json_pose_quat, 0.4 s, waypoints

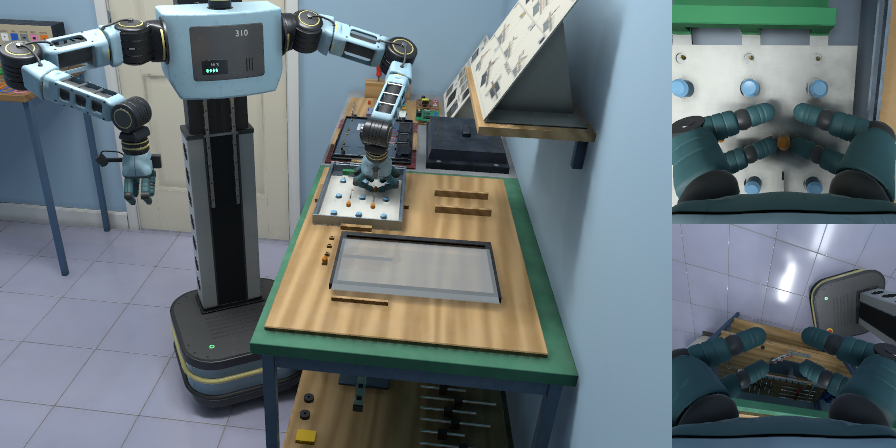R 372 -290 110, -1 -1 -100, -97 26 0, 28, tips 19 -22 109, 19 22 109, -19 23 109, -19 -23 109. L 320 358 22, -35 20 -91, 50 87 0, 15, tips 19 15 109, 19 -15 109, -19 -14 107, -19 14 107. Base. Camera 1775 -388 777, -81 35 -47, 38 92 2
{"right": {"position": [0.372, -0.290, 0.110], "rotation": [0.007, 0.610, -0.793, 0.003], "gripper": 0.028, "thumb": [0.019, -0.022, 0.109], "index": [0.019, 0.022, 0.109], "middle": [-0.019, 0.023, 0.109], "ring": [-0.019, -0.023, 0.109]}, "left": {"position": [0.320, 0.358, 0.022], "rotation": [0.200, -0.253, -0.945, -0.055], "gripper": 0.015, "thumb": [0.019, 0.015, 0.109], "index": [0.019, -0.015, 0.109], "middle": [-0.019, -0.014, 0.107], "ring": [-0.019, 0.014, 0.107]}, "base": [0.000, 0.000, 0.000]}

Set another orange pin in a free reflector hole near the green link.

{"right": {"rotation": [0.006, 0.610, -0.793, 0.004], "gripper": 0.029}, "left": {"position": [0.321, 0.358, 0.028], "rotation": [0.203, -0.253, -0.944, -0.055], "middle": [-0.019, -0.018, 0.110], "ring": [-0.019, 0.018, 0.110]}}
